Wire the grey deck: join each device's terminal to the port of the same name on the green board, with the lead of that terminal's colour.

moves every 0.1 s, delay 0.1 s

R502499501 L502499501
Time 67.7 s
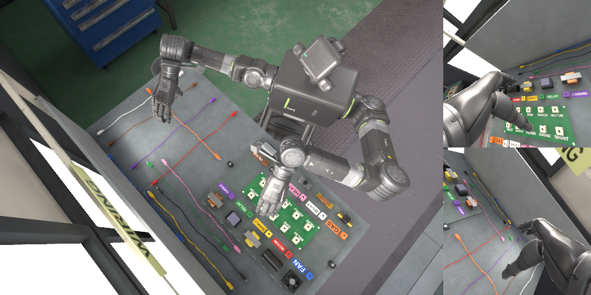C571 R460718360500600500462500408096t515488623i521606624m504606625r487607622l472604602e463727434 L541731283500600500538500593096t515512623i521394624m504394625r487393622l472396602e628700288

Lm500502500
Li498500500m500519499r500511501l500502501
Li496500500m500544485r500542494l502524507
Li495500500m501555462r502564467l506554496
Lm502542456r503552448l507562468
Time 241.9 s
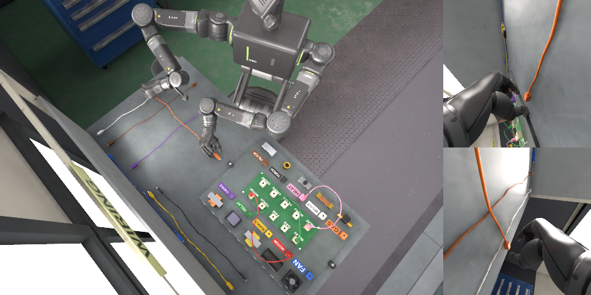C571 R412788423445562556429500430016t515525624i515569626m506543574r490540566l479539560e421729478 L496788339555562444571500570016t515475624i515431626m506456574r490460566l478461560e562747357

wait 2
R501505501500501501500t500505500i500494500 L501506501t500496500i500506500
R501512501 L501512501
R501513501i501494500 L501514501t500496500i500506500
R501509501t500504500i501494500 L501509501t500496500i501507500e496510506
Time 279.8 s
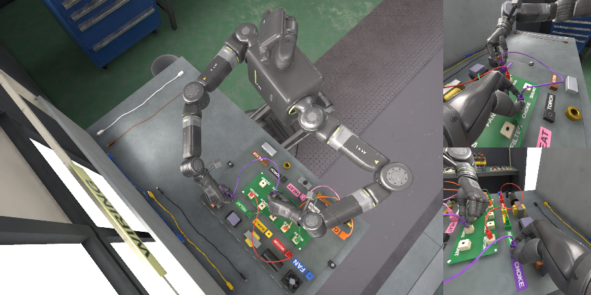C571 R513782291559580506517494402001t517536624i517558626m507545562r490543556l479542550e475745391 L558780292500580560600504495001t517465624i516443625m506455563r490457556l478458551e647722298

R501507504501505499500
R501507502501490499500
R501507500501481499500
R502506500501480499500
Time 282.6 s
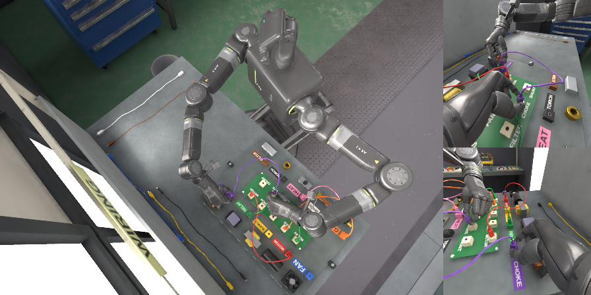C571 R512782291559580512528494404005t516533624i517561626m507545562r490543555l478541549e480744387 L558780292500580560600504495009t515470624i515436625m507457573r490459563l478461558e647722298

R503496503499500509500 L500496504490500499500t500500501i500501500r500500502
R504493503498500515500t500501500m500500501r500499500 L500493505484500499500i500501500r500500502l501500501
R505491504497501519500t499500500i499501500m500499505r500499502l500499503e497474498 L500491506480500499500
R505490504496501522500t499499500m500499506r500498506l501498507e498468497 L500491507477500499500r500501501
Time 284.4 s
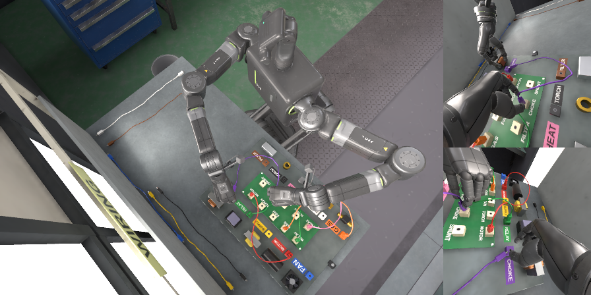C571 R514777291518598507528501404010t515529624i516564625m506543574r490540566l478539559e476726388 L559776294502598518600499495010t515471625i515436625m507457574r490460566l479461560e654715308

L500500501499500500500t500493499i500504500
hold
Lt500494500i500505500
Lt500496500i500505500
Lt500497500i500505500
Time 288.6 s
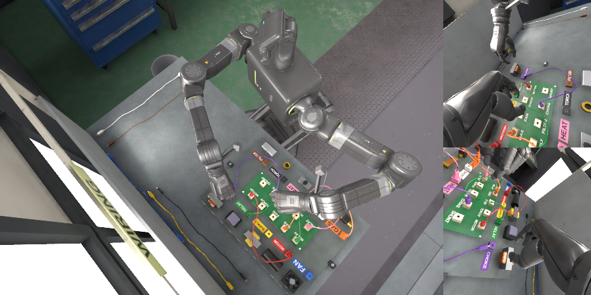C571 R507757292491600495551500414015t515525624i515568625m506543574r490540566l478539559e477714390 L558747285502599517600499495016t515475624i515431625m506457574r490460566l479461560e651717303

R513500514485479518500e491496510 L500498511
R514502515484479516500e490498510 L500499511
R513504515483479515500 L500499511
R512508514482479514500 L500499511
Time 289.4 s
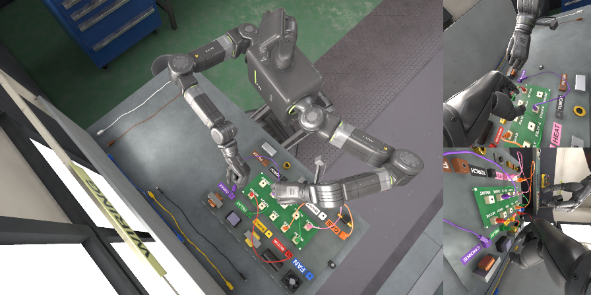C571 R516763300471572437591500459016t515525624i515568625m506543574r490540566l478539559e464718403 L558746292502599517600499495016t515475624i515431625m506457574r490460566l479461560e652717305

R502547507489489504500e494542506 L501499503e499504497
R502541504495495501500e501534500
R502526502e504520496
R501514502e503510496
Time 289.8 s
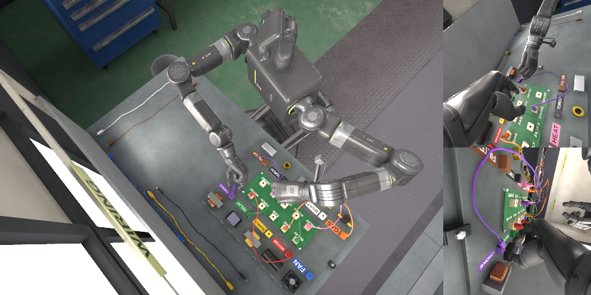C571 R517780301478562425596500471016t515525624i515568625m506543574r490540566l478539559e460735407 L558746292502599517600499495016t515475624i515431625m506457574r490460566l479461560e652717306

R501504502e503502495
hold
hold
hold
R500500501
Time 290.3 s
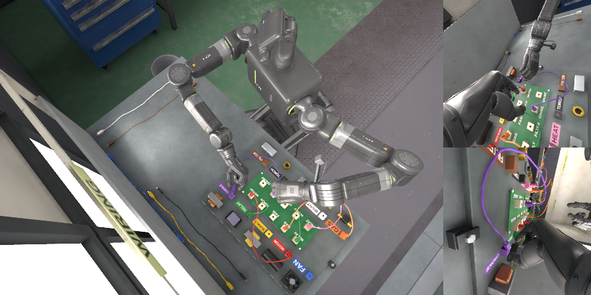C571 R517782301478562425596500471016t515525624i515568625m506543574r490540566l478539559e460738407 L558746292502599517600499495016t515475624i515431625m506457574r490460566l479461560e652717306

R500502501
R501504502
R501506502
R501506502
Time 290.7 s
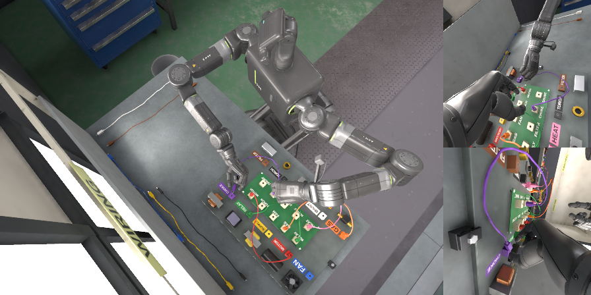C571 R517784301478562425596500471016t515525624i515568625m506543574r490540566l478539559e460739407 L558746292502599517600499495016t515475624i515431625m506457574r490460566l479461560e652717306

R500505501
R501505502
R501505502
R501505502
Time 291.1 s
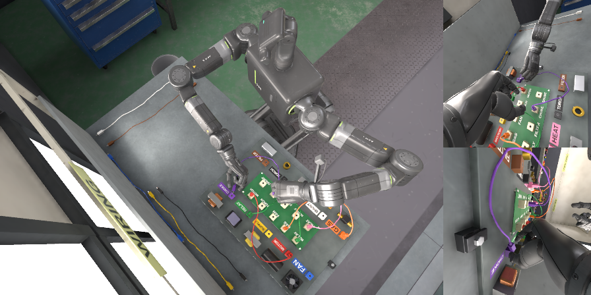C571 R517786301478562425596500471016t515525624i515568625m506543574r490540566l478539559e461741407 L558746292502599517600499495016t515475624i515431625m506457574r490460566l479461560e652717306

R500504502
hold
hold
hold
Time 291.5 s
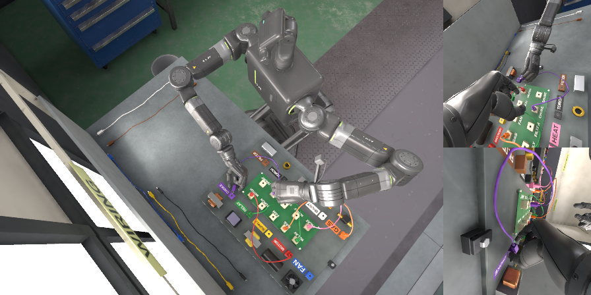C571 R517788301478562425596500471016t515525624i515568625m506543574r490540566l478539559e461742407 L558746292502599517600499495016t515475624i515431625m506457574r490460566l479461560e652717306

Rt500504500i500497500
Ri500496500
Rt500504500i500496500
Rt500503500i500496500
Rt500503500i500496500
R501499501t500503500i501496500
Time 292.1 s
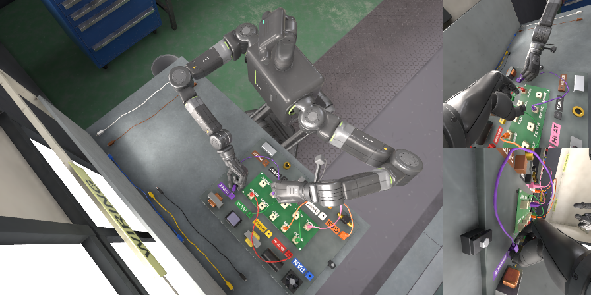C571 R517787301477562425596500471009t515530624i515564625m506543574r490540566l478539559e461742407 L558746292502599517600499495016t515475624i515431625m506457574r490460566l479461560e652717306

Rt500503500i501496500
Rt500503500i501496500
Rt500503500i500496500
Rt500501500
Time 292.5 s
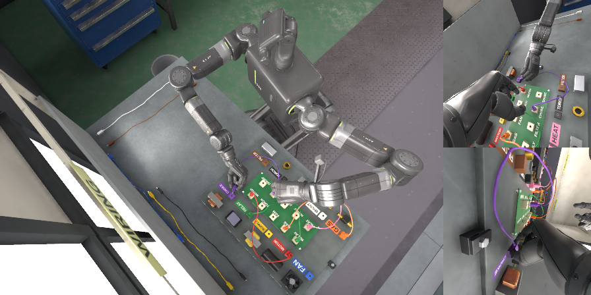C571 R517787301477562425596500471004t515533624i516560625m506543574r490540566l478539559e461742407 L558746292502599517600499495016t515475624i515431625m506457574r490460566l479461560e652717306

Rt500504499i500495498
Rt501511497i502489496m500500497r500501498l501500498
Rt502517494i503485494r500500497
Rm500500497l501501497
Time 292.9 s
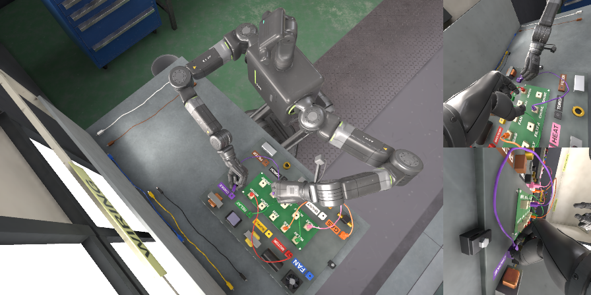C571 R517787301477562425596500471002t515533624i516558625m506543574r490540565l479539559e461742407 L558746292502599517600499495016t515475624i515431625m506457574r490460566l479461560e652717306

Rt501516494i502484494m500500497r500500497
Rm500500497r500500497l500500498
Rt502515495m500500497l500500498
Rm500500497r500500497l500500498
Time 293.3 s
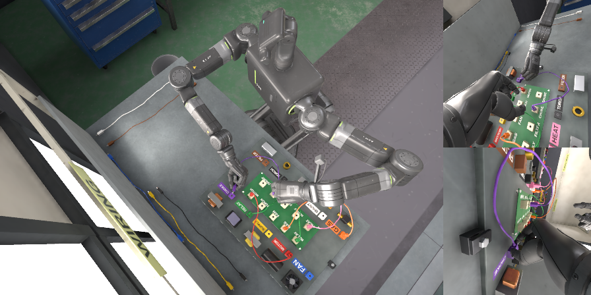C571 R517787301477562425596500471000t515535624i516558625m506543569r491540562l479540556e461742407 L558746292502599517600499495016t515475624i515431625m506457574r490460566l479461560e652717306

hold
Rm500500497r499501497l500501498
R501498502
Rm500500497l500501498
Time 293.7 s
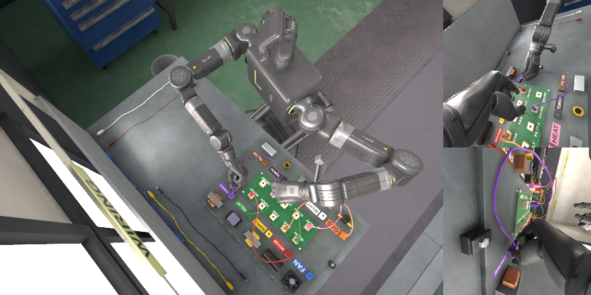C571 R517787301477562425596500471001t515535624i516557625m507544566r490540558l479541553e461742407 L558746292502599517600499495016t515475624i515431625m506457574r490460566l479461560e652717306

hold
Rm500501498r500501499
hold
R500497502
R500493502r500502499l500501499
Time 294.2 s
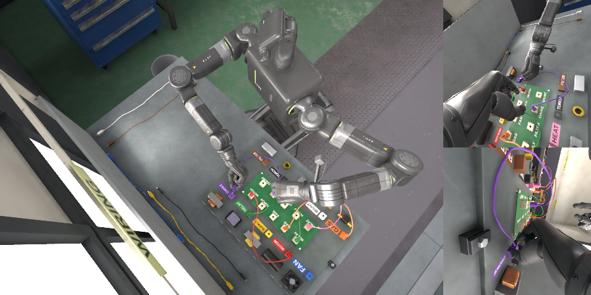C571 R517787301477562425596500471001t515535624i516557625m507545563r490541557l478541552e461742407 L558746292502599517600499495016t515475624i515431625m506457574r490460566l479461560e652717306

R500482502500501500500
R500465501501503500500
R499453501504507499500
R497453501509515496500
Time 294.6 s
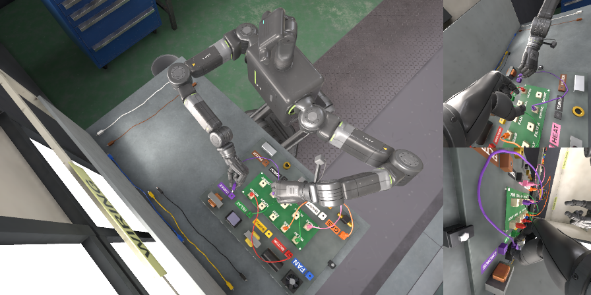C571 R517777301475563426595500469001t515535624i516557625m507545563r490543556l478542551e460737407 L558746292502599517600499495016t515475624i515431625m506457574r490460566l479461560e652718306

R495461500513522494500
R492471499514525493500
R492478499513526491500
R491484500512526490500e515482484
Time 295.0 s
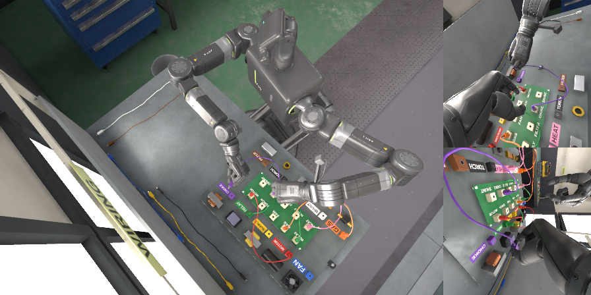C571 R514763301463577448581500442001t515535624i516557625m507545563r490543556l478542551e463725403 L558746292502599517600499495016t515475624i515431625m506457574r490460566l479461560e652717306

R490488500512526489500
R490490499511525488500
R490494500509525487500e512489488 L500499501500500501500
R489495500508525487500e511483492 L500499501
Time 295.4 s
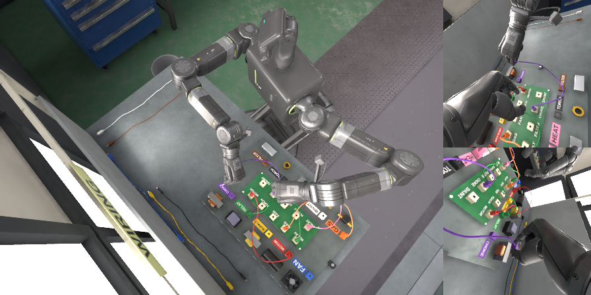C571 R510759302463590476555500416001t515535624i516557625m507545563r490543556l478542551e467719398 L558746292502599517600499495016t515475624i515431625m506457574r490460566l479461560e652717306

R488496500507526486500e510486493
R489497501505526485500
R489499501504525485500
R489499501502523486500
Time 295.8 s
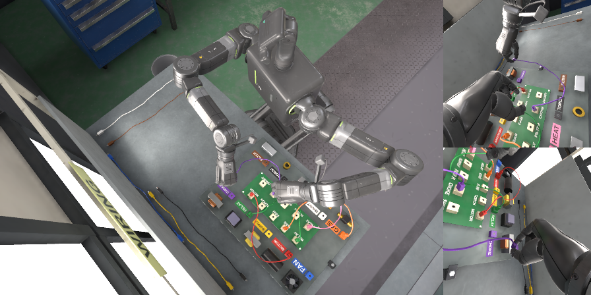C571 R506759302477597495521500402001t515535624i516557625m507545563r490543556l478542551e470714397 L558746292501599517600500495016t515475624i515431625m506457574r490460566l479461560e653717306

R491499502501518488500
R494499502500512493500
R497499502500506496500
R500499502500502499500
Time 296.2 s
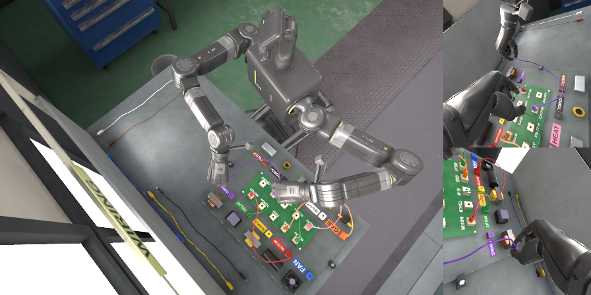C571 R502758302491600500498500400001t515535624i516557625m507545563r490543556l478542551e469716397 L558746292501599517600500495016t515475624i515431625m506457574r490460566l479461560e653717306

hold
hold
hold
B498502500
B493511500
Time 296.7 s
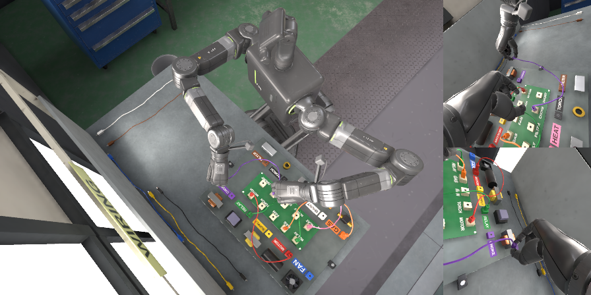C571 R502758302492600501498500400001t515535624i516557625m507545563r490543556l478542551e469716397 L558746292501599517600500495016t515475624i515431625m506457574r490460566l479461560e653717306

B484525499
B476538499
B471544499
B471544500
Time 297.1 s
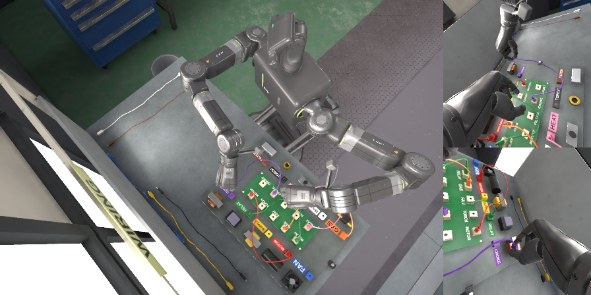C571 R514759297492600501498500400001t515535624i516557625m507545563r490543556l478542551e478715393 L570746287501599517600500495016t515475624i515431625m506457574r490460566l479461560e662717302

B475537500
B483524501
R500500502 B492510500
Rt504516495
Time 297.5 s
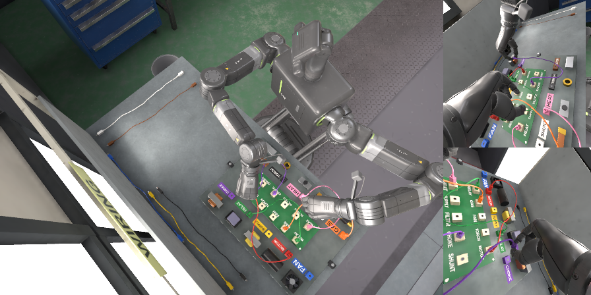C571 R529758290492600501497501400001t515535624i516557625m507545563r490543556l478542551e495715385 L585746280501598517600500495016t515475624i515431625m506457574r490460566l479461560e679717294

hold
hold
hold
R503499501500500500500
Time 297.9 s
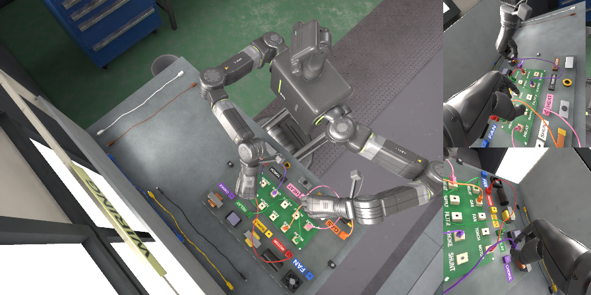C571 R528759290492600501497500400001t516535624i516558625m507545563r490543556l478542551e496715385 L584746280501599517600500494016t515475624i515431625m506457574r490460566l479461560e680717294

R501499502
hold
hold
hold
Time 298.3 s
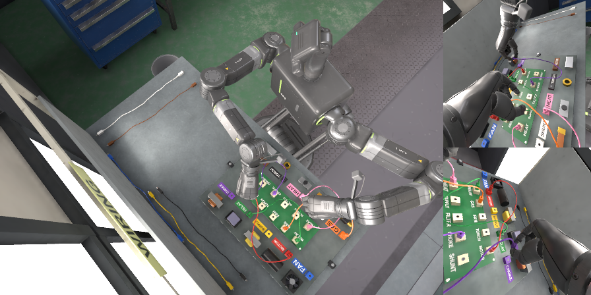C571 R529758290492600501497500400001t516535624i516558625m507545563r490543556l478542551e496715385 L584746280501599517600500495016t515475624i515431625m506457574r490460566l479461560e680717295

hold
hold
Rt502516494
hold
R500500502500501499500
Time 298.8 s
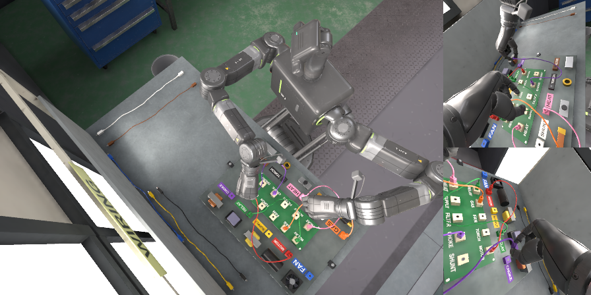C571 R529758290492600501497500400001t516535624i516558625m507545563r490543556l478542551e496715385 L584746280501599517600500494016t515475624i515431625m506457574r490460566l479461560e680717294

R499500502500503498500
R496500502499509495500
R493499502498515491500
R490500503497520487500
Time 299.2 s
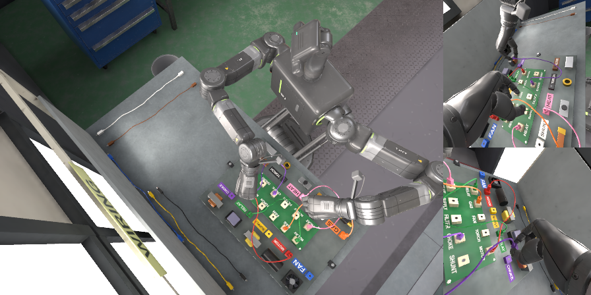C571 R528758290496600501492500400001t516535624i516558625m507545563r490543556l478542551e496716385 L584746280501599517600500495016t515475624i515431625m506457574r490460566l479461560e680717294

R489501504496524485500e491507509
R488503504495525484500e490505511 L501500502
R489503504493525485500e490504512
R489504505492525486500e489511512
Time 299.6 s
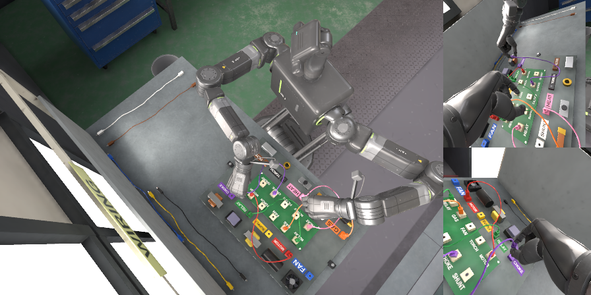C571 R524759291515599493461500408001t516535624i516558625m507545563r490543556l478542551e492718389 L584746280501598517600500494016t515475624i515431625m506457574r490460566l479461560e680717295

R489505505490526486500e489515512
R490507505489526487500
R490508506488526488500
R491510506487525489500 L502500502
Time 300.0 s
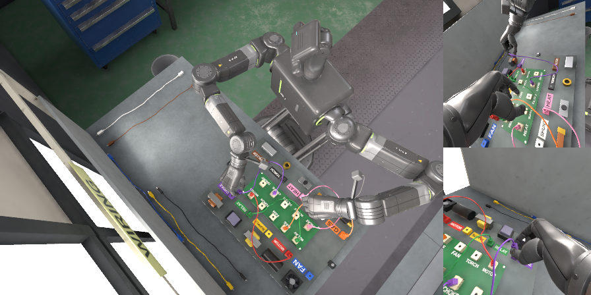C571 R520761291527592472431499428001t516535624i516558625m507545563r490543556l478542551e488722394 L584746280501599517600500494016t515475624i515431625m506457574r490460566l479461560e680717295

R491512506486525490500t501515495
R491516505486525491500
R492521505486525493500
R494527504488520495500e503530498
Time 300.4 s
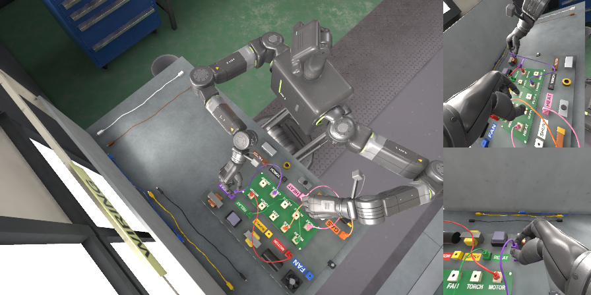C571 R516765292525580446410499457001t515535624i516558625m507545563r490543556l478542551e485732397 L585746280501599517600500494016t515475624i515431625m506457574r490460566l479461560e680717295

R497532503492512497500e504527499
R499527502496505499500e503520500
R500517502499502500500
R500507502
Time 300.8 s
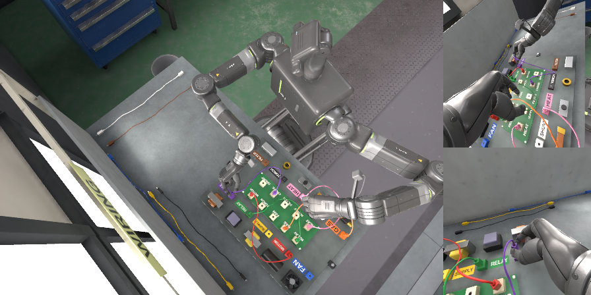C571 R514776292517572432403499476001t515535624i516558625m507545563r490543556l478542551e487742397 L585746280501599517600500495016t515475624i515431625m506457574r490460566l479461560e680717295

R500502501
hold
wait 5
R500500501
hold
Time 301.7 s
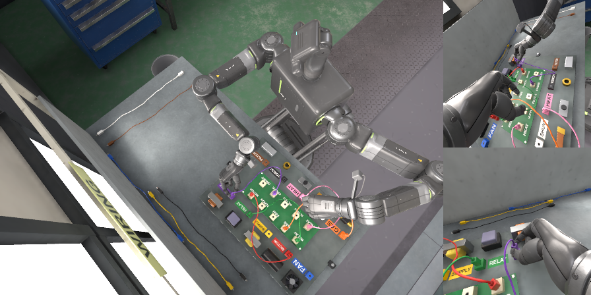C571 R514778292516572432403499476001t515535624i516558625m507545563r490543556l478542551e487744396 L585746280501599517600500494016t515475624i515431625m506457574r490460566l479461560e680717295

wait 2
R500502501499500500500
R500504501
R500506501499501500500
R500505502499503500500
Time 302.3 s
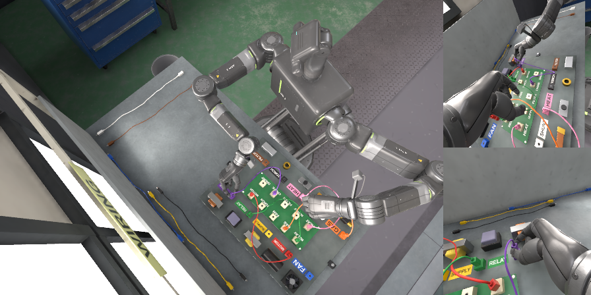C571 R513779292516571432403499476001t515535624i516558625m507545563r490543556l478542551e487744397 L585746280501599517600500494016t515475624i515431625m506457574r490460566l479461560e680717295

R501505502499509500500
R503505502499515500500
R504505501500517501500
R503505500500518500500
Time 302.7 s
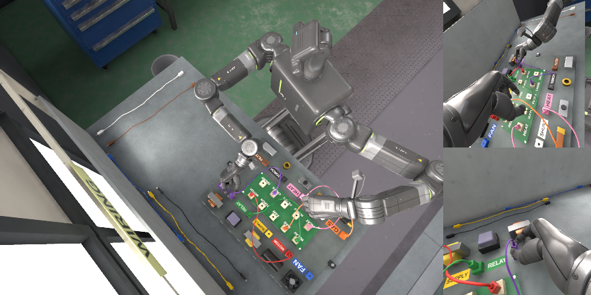C571 R513781292508570429401499487001t515535624i516558625m507545563r490543556l478542551e490747394 L585746280501599517600500494016t515475624i515431625m506457574r490460566l479461560e680717295

R503504501501517500500e521517481
R504504502501515500500
R502504503501503500500
R499504503500491500500
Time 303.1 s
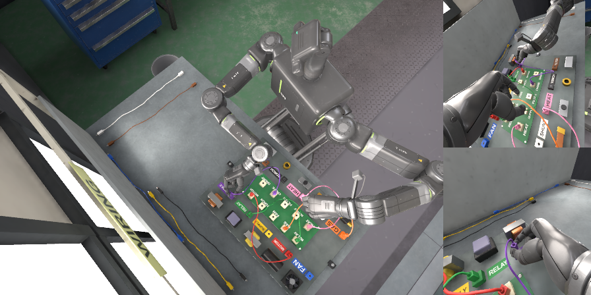C571 R514781292491570429401498510001t516535624i516557625m507545563r490543556l478542551e497752386 L585746280501599517600500495016t515475624i515431625m506457574r490460566l479461560e680717295

R496504503500484500500
R496504501501483500500
R497503500501482500500e484495520
R499503500500483500500
